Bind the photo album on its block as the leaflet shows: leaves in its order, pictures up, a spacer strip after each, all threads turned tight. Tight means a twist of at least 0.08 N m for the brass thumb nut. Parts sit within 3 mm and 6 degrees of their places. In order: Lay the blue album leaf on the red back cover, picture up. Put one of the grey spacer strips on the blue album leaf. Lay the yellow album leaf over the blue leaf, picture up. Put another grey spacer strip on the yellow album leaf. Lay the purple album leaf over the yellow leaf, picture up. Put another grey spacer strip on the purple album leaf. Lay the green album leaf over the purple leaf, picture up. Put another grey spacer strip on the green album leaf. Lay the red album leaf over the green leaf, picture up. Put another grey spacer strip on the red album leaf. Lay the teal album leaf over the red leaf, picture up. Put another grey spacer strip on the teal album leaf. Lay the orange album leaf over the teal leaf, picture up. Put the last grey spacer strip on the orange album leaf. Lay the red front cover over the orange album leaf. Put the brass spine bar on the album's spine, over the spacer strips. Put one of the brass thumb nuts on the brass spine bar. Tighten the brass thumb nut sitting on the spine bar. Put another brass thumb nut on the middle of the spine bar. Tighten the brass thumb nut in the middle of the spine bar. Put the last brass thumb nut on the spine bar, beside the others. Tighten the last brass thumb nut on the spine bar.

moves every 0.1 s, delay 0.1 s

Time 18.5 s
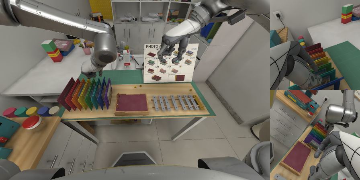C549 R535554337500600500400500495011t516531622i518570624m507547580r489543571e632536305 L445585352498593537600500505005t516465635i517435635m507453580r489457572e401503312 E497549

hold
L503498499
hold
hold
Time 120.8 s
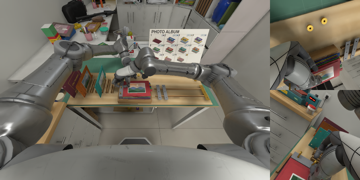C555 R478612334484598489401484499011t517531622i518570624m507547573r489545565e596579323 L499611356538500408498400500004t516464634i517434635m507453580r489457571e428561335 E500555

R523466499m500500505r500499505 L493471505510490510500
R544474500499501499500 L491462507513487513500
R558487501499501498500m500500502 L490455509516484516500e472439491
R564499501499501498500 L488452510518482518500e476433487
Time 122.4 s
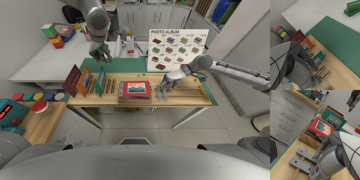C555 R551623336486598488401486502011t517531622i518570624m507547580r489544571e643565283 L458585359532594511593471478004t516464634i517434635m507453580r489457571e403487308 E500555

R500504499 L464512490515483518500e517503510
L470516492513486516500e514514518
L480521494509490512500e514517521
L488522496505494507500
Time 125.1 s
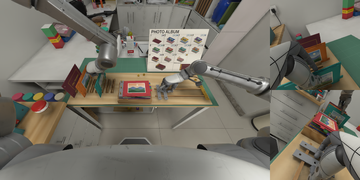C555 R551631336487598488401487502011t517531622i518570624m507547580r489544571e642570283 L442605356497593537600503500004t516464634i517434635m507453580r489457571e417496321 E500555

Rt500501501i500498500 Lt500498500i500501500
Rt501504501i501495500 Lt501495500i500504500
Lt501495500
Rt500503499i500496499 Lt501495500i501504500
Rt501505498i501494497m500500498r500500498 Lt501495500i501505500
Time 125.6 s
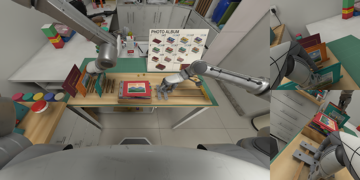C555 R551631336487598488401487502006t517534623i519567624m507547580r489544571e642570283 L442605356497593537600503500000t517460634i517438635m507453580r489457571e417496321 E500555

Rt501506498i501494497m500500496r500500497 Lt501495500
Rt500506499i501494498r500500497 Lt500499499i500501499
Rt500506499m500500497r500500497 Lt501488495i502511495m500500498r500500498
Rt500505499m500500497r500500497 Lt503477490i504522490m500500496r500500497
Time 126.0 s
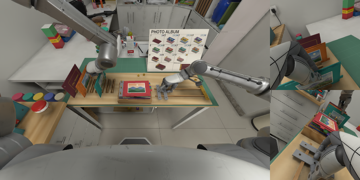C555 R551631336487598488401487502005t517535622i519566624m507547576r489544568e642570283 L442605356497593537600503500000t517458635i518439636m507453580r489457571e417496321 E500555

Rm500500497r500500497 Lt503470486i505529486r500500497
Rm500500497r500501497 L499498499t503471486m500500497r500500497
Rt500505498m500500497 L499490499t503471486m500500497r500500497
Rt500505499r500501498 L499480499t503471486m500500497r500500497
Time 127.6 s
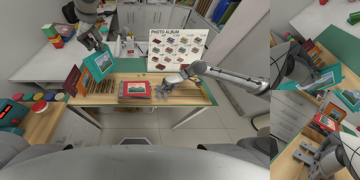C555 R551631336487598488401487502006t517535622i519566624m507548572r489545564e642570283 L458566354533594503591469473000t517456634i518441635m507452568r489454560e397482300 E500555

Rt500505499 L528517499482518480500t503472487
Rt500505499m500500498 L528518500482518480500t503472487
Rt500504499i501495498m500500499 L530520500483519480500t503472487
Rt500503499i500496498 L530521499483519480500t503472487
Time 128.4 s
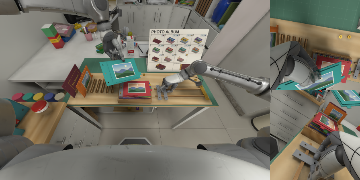C555 R551631336487598488401487502006t517535622i518566624m507548572r489545564e642570283 L483578352558552437541415467000t517456634i518441635m507452568r489454560e396511319 E500555

Rt500505499i501494498 L533527498482518480500t503472487
Rt500505499m500500499r500500499 L533530497482517481500t503472487
Rt500505499 L529531496484515483500t503472487
Rt500505499 L525531496487513486500t503472487
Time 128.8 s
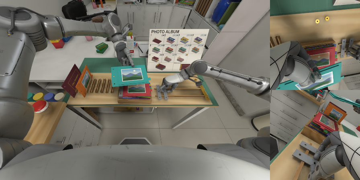C555 R551631336487598488401487502006t517535622i518566624m507548573r489544565e642570282 L497588350548518414510402484000t517456634i518441635m507452568r489454560e408534330 E500555

Rt500506499i501493497r500501500 L518530497491509489500t503472487e532539510
Rt500506499m500500498r500501498 L511526497495506493500t503472487e524529506
R499500499t500505499m500500497 L504519498497502497500t503472487
Rt500504499i501494497 L501512498499501499500t503472487
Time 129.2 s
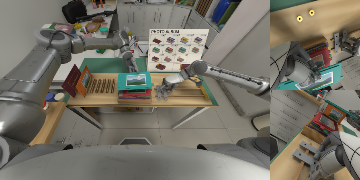C555 R551631336487598488401487502006t517535622i518566624m507548571r489545563e642570282 L503599349538502408495400496000t517456634i518441635m507452568r489454560e420550335 E500555

Rt500504499i501495498m500500499 L500506499500500500500t503472487
Rt500503499m500500501r500500501 Lt503472487
Rt500503499m500500502r500500502 Lt503472487
Rt500503499m500500503 Lt503472487
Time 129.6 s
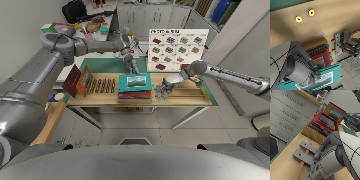C555 R551631336487598488401487502006t517535622i518566624m507548570r489545563e642570283 L503602349538501408495400497000t517456634i518441635m507452568r489454560e421554335 E500555

Rt500504500 Lt503472487
Rt500504499m500500501 Lt503472487
Rt500504499i501494497m500500499 Lt503472487
Rt500504499r500500499 Lt503472487
Rt500504499i501495497 Lt503472487
Lt503472487
Rt500505499i501494497 L499501498500500499500t503472487
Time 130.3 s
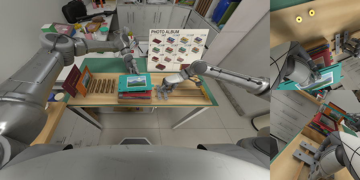C555 R551631336487598488401487502006t517535622i518566624m507548571r489545563e642570283 L503602349538501408495400496000t517456634i518441635m507452568r489454560e421553335 E500555

Rt500506499i502492497m500500499r500500499 L499504497t503472487
Rt500507498i502491496m500501498r500501498 L498507497500500498500t503472487
Rt500507498m500501497 L499508497t503472487
Rt500506498 L499508497t503472487
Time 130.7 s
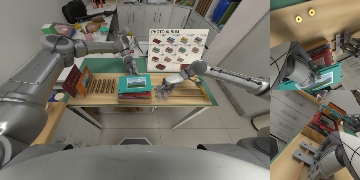C555 R551631336487598488401487502006t517535622i519566624m507548570r489546562e642570283 L503604349538501408493400496000t517456634i518441635m507452568r489454560e421555335 E500555

Rt500506499i501492497r500500499 L499507498500500499500t503472487
Rt500506499 L499506498t503472487
Rt500506499 L499504499t503472487
Rt500505499 L499502499t503472487
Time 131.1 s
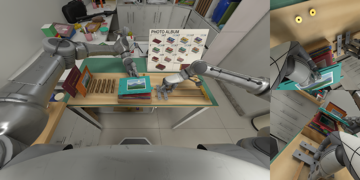C555 R551631336487598488401487502006t517535622i519566624m507549568r489546561e642570283 L503607348538500408492400496000t517456634i518441635m507452568r489454560e421557335 E500555

Rt500505499i501493497 Lt503472487
Rt500504499i501494497m500500501 Lt503472487
Rt499503499r500500501 Lt503472487
Rt499503499i500495497m500499502r500499502 Lt502472487
Rt499503500m500499502r500499503 Lt502472487
Rt500504499i501494497 Lt502472487
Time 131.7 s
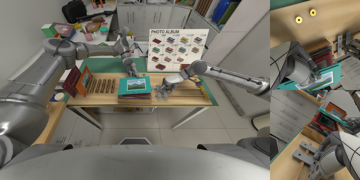C555 R551631336487598488401487502006t517535622i519566624m507548569r489546561e642570283 L503608349538500408492400496000t517456634i518441635m507452568r489454560e421558335 E500555

Rt500506499i502492497r499500500 Lt502472487
Rt500507498m500501499r500501498 Lt502472487
Rt500507498i501491496m500501498 L500501499t502472487
Rt500506498i501492496r500501498 L500503499500500499500t502472487
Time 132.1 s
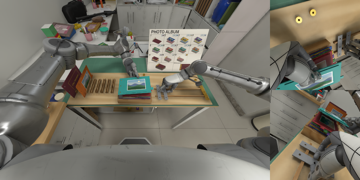C555 R551631336487598488401487502006t517535622i519566624m507548571r489545563e642570283 L503608349538500408492400496000t517456634i518441635m507452568r489454560e421558335 E500555

Rt500506499m500500498 L500506498t502472487
L499508499t502472487
L499508499t502472487
L499506499t502472487
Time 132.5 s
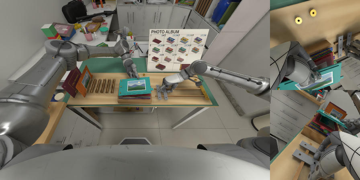C555 R551631336487598488401487502006t517535622i519566624m507549568r489546561e642570283 L503610349538500408491400496000t517456634i518441635m507452568r489454560e421560335 E500555

L499503498t502472487
Rt500505499i501493497 Lt502472487
Rt500505499 L499500499t502472487
Rt500505499 Lt502472487
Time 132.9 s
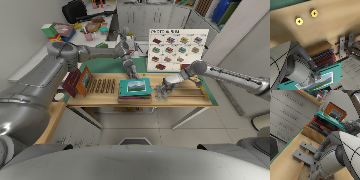C555 R551631336487598488401487502006t517535622i519566624m507548568r489546561e642570283 L503612349538500408491400496000t517456634i518441635m507452568r489454560e422561334 E500555

Rt500505499m500500501 Lt501477490i504522489
Rt500504499 Lt500491497i501509497
Rt500504499r500500501 L500500499t500501500i499500500
Rt500504499m500500501 L502500501i499499500
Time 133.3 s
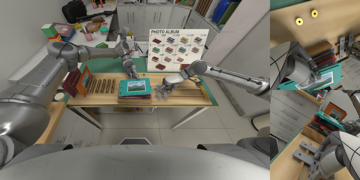C555 R551631336487598488401487502006t517535622i519566624m507548569r489546561e642570283 L503612349538500408491400496000t517457634i518441635m507452568r489454560e422561335 E500555

R499499499 L504500503i500499500
R499495499t500505499 L508499507t500499500i500498500
R499488499 L511498511t500501499i500498499
R500478499 L504496516501500500500t499503499i499496499
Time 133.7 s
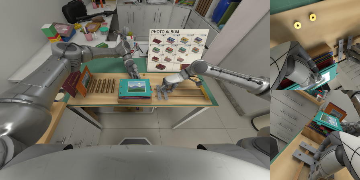C555 R551630336487598488401487502006t517535622i519566624m507548569r489546562e642570283 L506612351538500408491400496000t517459634i517439635m507452568r489454560e425562335 E500555

R499468499 L493494518
R493457499e500479507 L484483518505495504500t499504500m500500502r500501503
R486450499t500504499i501494497r500499500e498477511 L481470515509490510500i500499501m500503505r500501506e477462500
R470450498t500504499m500500501r500499501e491484521 L480458511514485514500m500501508r500501507e464442498
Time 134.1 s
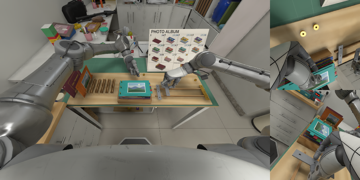C556 R549616336487598488401487502006t517535622i519566624m507548569r489546562e642563283 L503608359542506409496400492003t516462633i517435634m507452569r489454562e428560335 E500555

R455457497t500504499e482494532 L480453506516482517500i500500501m500500505r500501506
R441473497500499500500t500504499i501495498e473505542 L478452504517481518500m500500503r500501505
R433487498t500504499m500499501e464512548 L477454504517481518500t500501501m499500502r500501504
R429496498501500501500t500504499 L471462502516481519500m499500502
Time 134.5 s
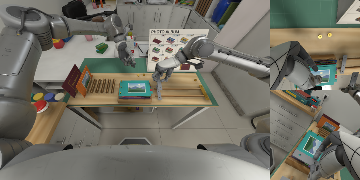C555 R530601336488599488401488501006t517535623i519566624m507548570r489546562e637559295 L496591363558536427524407472003t516464634i517435636m507453575r489456569e412534332 E500555

R429499497 L465469499516481519500m500500502
R429500496502500501500 L456479495517482519500m500500502
R430500496 L449488492517482519500m500500502
R436501497 L443496490516482519500m500500502
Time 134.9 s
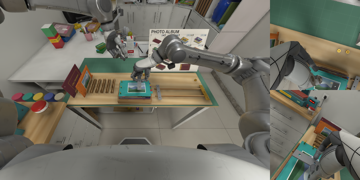C555 R501601335488599489401488501006t517535623i519566624m507547571r489546562e618565314 L481581363561566456555425463004t516465635i517435636m507454577r489456571e401511321 E500555

R446503497 L441501489516481519500m500500502e479468468
R458506498t500504499m500500501r500500501 L440504489516481519500e484470470
R470509498502500501500t500504499 L441504489516482520500
R483511499t500504499 L441504489516482520500
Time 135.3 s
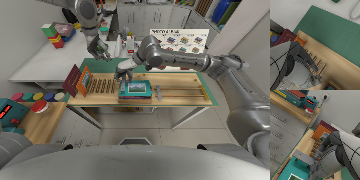C555 R481602334488599489401488501006t517535623i519566624m507547571r489545563e599569325 L456583361549587490581450467004t516465635i517435636m507454580r489456571e391497307 E500555

R492510499t500504499 L441505489516481520500
R498506500 L441505489516480520500e493495488
L443506489516481520500e495501495
L449511491514483518500e495509503
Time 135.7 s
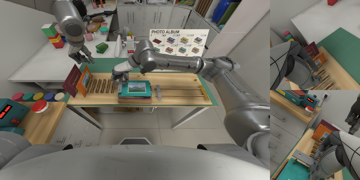C555 R477606334487599490401487500006t517535623i519566624m507547572r489546563e594573327 L431585358524595521596479483004t516465635i517435636m507453580r489456571e386490298 E500555

L458516493511486516500e498514510
L473520495507490511500
L486521497504494507500
R501499499t500503499i500496498m500500501r500499501 L495516498
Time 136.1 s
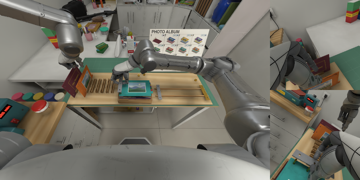C555 R478606334487599490401487501006t517535623i519566624m507547572r489546563e595573326 L415592356503593537600497499004t516465635i517435636m507453580r489456571e383494298 E500555

L499510499
hold
Rt500504499i501495498
Rm500500499
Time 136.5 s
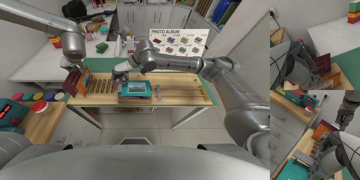C555 R477606334487599491401487501006t517534623i518566624m507547573r489545564e595573326 L414595356500593538600500500004t516465635i517435636m507453580r489456571e384497301 E500555

Rt500505499r500501499
Rt500505499
Rt500504499
Rt500504499
Rt500503499i501496498
Rt500503499m500500501r500499501 L501499498
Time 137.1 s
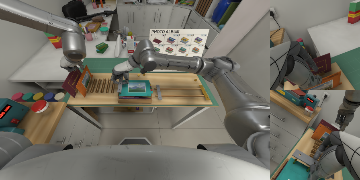C555 R477606334487599490401487501006t517535623i519566624m507547572r489546563e594573326 L414595356500593538600500500004t516465635i517435636m507453580r489456571e384497302 E500555

R502499499t500503499r500499502 L502499498
Rt500503499m500500502
Rt500503499
Rt500504499
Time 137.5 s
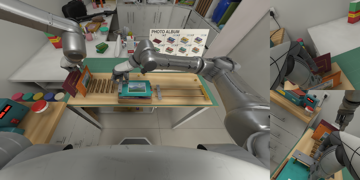C555 R478606334487599490401487501006t517535623i519566624m507547574r489545565e595573326 L414595356500593538600500500004t516465635i517435636m507453580r489456571e385497302 E500555

Rt500504499
Rt500504499i500495498m500500499r500500499
Rt500504499
Rt500504499m500500498
hold
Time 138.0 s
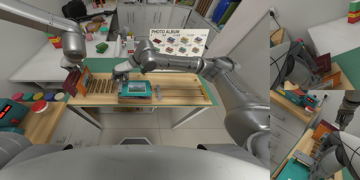C555 R478606334487599490401487501006t517535623i518565624m507547572r489545564e595573326 L414595356500593538600500500004t516465635i517435636m507453580r489456571e385497302 E500555

hold
R500502498500500499500 L502503499500500501500
R500505498499499499500 L504507498500500502500
R501507498499499498500t500504499i501496499m500500501 L505511498500500503500
R501507499t500504499 L504512499500500503500
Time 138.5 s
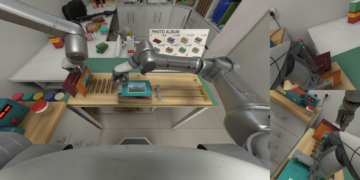C555 R478607334488599489401488500006t517535623i518565624m507547572r489545564e594573327 L415598356499593538600501500004t516465635i517435636m507453580r489456571e386497304 E500555

R501506498500499499500t500503499 L503513499
R500506498t500503499m500500501r500500501 L501512498
R500505498t500502499i500497498m500500502 L501510498
R500504499r500500502 L500507499
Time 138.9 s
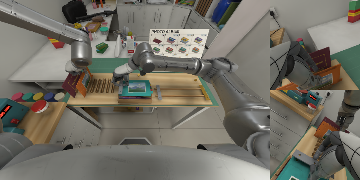C555 R478610334490599489401490499006t517535623i519566624m507547573r489545565e594574326 L416603356497593537600504500004t516465635i517435636m507453580r489456571e389500308 E500555

Ri500498499m500500502r500500502
Rt500503499i500497499m500500502 L501500499
Rt500505499i501495498m499500500
Rt500505499m500500498r500500498
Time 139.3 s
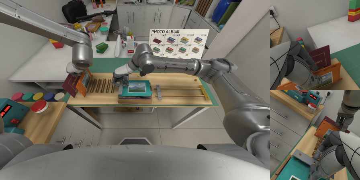C555 R478611334490599489401490499006t517534622i518566624m507547575r489545567e594575326 L416605356497593537600504500004t516465635i517435636m507453580r489456571e389501309 E500555

Rt500505499m500500497r500501497
Rt500505499m500500497
Rt500504499m500501498r500501498
Rt500504499i501496498r500500499
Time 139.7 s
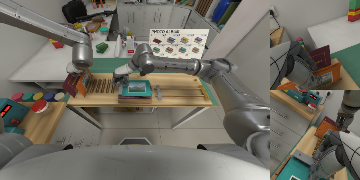C555 R478611334490599489401490499006t517535623i519566624m507547572r489545564e594575326 L416605356497593537600504500004t516465635i517435636m507453580r489456571e389501309 E500555

R501500499t500503499r500499500 Lt500497500i500502500
R501502499t500503499i500497499m500500502r500499501 Lt501494500i500505500
R502505499500499501500t500502499r500499502
R501506499m500499503r500500502 Lt501494500i501506500
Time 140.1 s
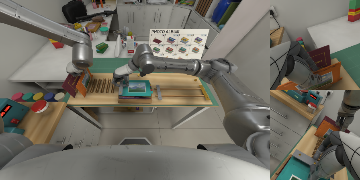C555 R478612334490599489401490499006t517535623i518566624m507548572r489545564e594575326 L416605356497593537600504500000t517461635i517438636m507453580r489456571e389501309 E500555

R501507499 Lt501495500i501506500
Rt500503499r500500501 Lt500498499i500502499
R501501499t500503499i501496498 Lt501488495i502513494m500500499r500500499
Rt500503499m500500499 L500500499t502476489i504523488m500500497r500500497
